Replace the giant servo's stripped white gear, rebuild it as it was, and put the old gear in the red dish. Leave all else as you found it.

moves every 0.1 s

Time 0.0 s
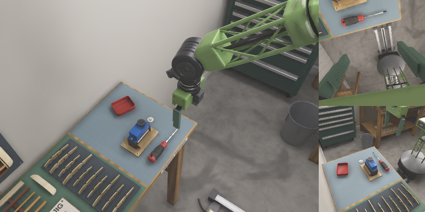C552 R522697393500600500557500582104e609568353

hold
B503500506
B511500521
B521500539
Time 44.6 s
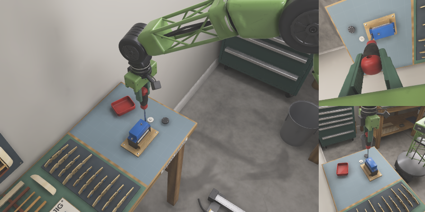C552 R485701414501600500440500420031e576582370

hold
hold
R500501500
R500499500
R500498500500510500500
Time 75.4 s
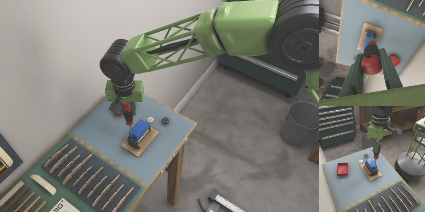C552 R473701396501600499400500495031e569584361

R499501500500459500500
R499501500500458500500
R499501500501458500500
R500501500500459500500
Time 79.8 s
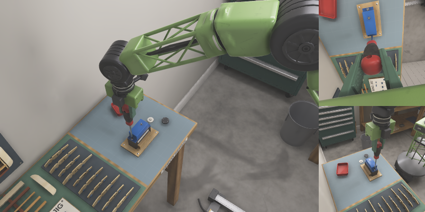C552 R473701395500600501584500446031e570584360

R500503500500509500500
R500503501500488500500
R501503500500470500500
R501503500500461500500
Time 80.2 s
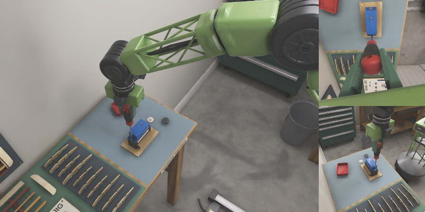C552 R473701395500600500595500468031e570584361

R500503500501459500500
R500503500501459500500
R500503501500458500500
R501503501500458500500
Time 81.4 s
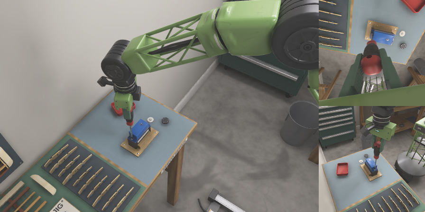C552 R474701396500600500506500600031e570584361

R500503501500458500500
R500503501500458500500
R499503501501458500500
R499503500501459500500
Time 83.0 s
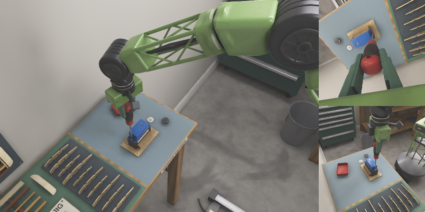C552 R473701396501600499427500432031e569585361

R499503499501469500500
R499503500500486500500
R500503500500496500500
hold
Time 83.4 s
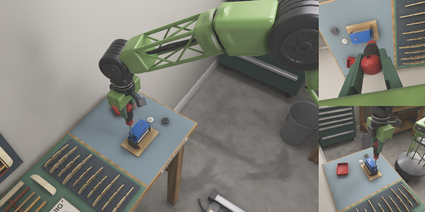C552 R473701396500600500448500415031e569585361

hold
R499501500
R500499500
R500498500500510500500
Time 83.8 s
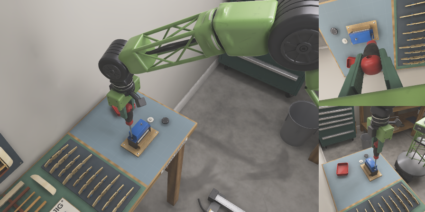C552 R473701396501600500447500415031e569585361

R500498500500526500500
R500499501500537500500
R501500501500540500500
R501500500500540500500
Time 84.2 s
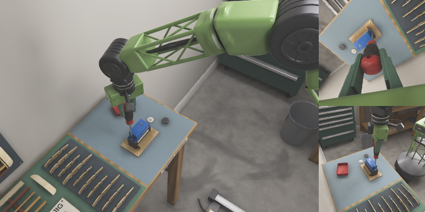C552 R473700396501600500410500456031e569584361

R501500500500540500500
R500500500500540500500
R501499500500541500500
R501500499500541500500
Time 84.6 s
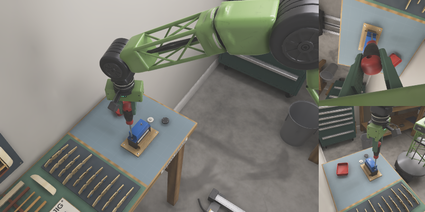C552 R473701396500600499400500508031e570584361

R501500500500540500500
R500500500500540500500
R500500500500540500500
R500500499500540500500
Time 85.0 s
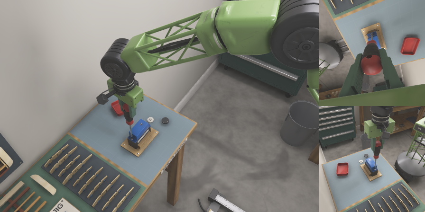C552 R474701396500600499428500569031e570584361

R500500499500540500500
R500500499500541500500
R500500500500541500500
R500499500500540500500
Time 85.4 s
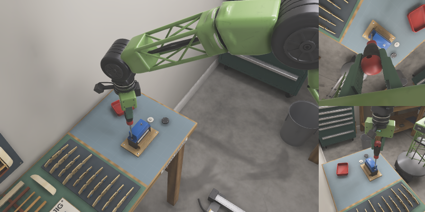C552 R474701396500600500481500598031e570584361

R500500499500540500500
R500500499500540500500
R500500500500540500500
R500500500500541500500
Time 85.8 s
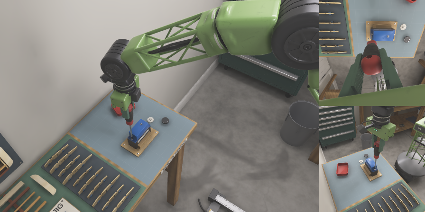C552 R474701396500600500541500591031e570584361

R500500499500541500500
R500500499501540500500
R500499500500540500500
R500500500500540501500
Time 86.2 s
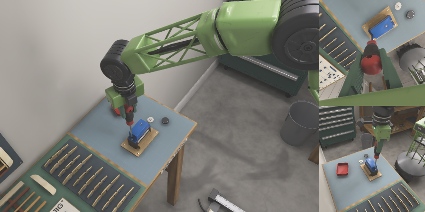C552 R474700395500600500586500551031e570583360

R499500500500540500500
R499500500500541500500
R499500500500541500500
R500499500500540500500
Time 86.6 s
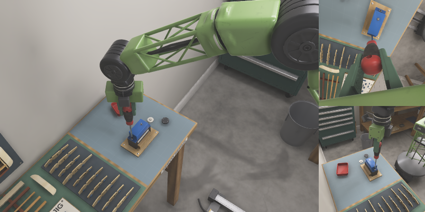C552 R473700395500600500600500492031e570584360

R499500500500540500500
R499500500500540500500
R500501501500533500500
R500502500500517500500
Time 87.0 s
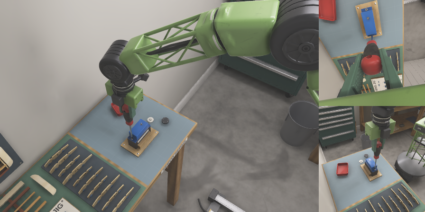C552 R473701395500600500583500444031e570584361

R500503500500497500500
R500503500500476500500
R501503500500463500500
R501503500500459500500
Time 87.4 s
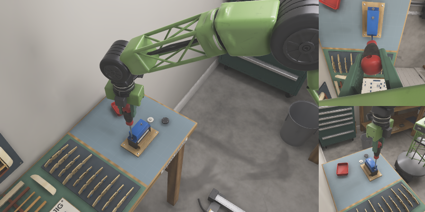C552 R473701395500600500597500478031e570584361

R500503500501459500500
R500503500500459500500
R500503500500459500500
R501503500500458500500
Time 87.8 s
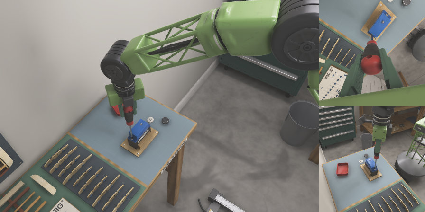C552 R474701395500600500593500537031e570584361

R500503500501458500500
R500503501500459500500
R500503501500459500500
R501503501500458500500
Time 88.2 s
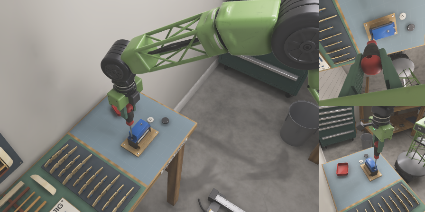C552 R474701395499600500555501584031e570584361

R500503500501458500500
R500503501501458500500
R500503501500458500500
R500503501500459500500
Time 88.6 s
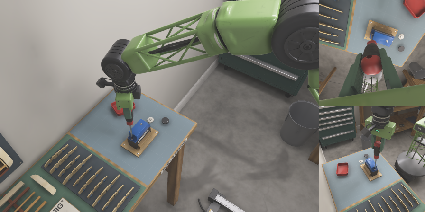C552 R474701396499600499496501600031e570584361

R500503501501459500500
R500503501501458500500
R499503501500458500500
R499503501500459500500
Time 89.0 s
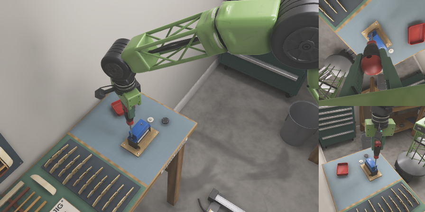C552 R474701396500600499439501580031e570584361

R499503500501459500500
R499503500501458501500
R499503500501458500500
R499503501500458500500
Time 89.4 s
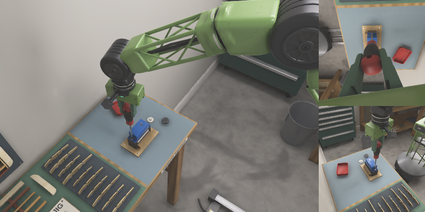C552 R474701396500600499405500530031e570584361

R499503500500458500500
R499503500500459501500
R499502500501459500500
R499503500500458500500
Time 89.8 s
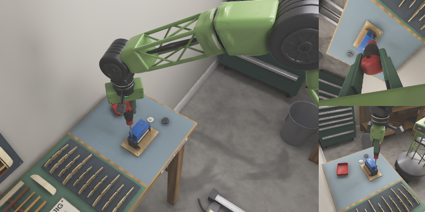C552 R473701396501600499405501470031e569584361

R499503500500458500500
R499503499500459501500
R499503499500459500500
R500502499500463500500
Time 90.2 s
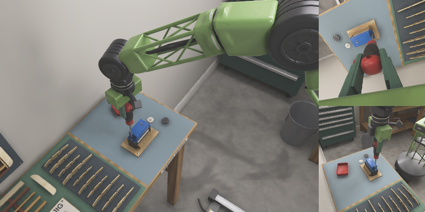C552 R473701396501600500438500421031e569585361

R500503500500478501500
hold
hold
hold
